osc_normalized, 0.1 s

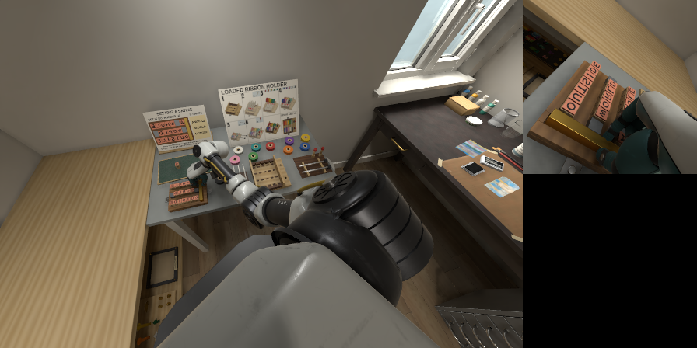R 543 -142 38, 2 9 -100, 53 84 8, 2, tips 16 34 123, 16 57 125, 7 45 63, -11 43 56, -22 42 50. Base. Head -44 55. Camera 39 -52 737, 41 -40 -82, -70 -71 0

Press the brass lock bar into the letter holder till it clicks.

[0.008, 0.004, 0.020, 0.000, 0.000, 0.000, 1.00, 0.000, 0.000, 0.000, 0.000, 0.000, 0.000, 0.000, 0.000, 0.000, 0.000, 0.000, 0.000, 0.000, 0.000, 0.000, 0.000, 0.000, 0.000, 0.000, 0.000]
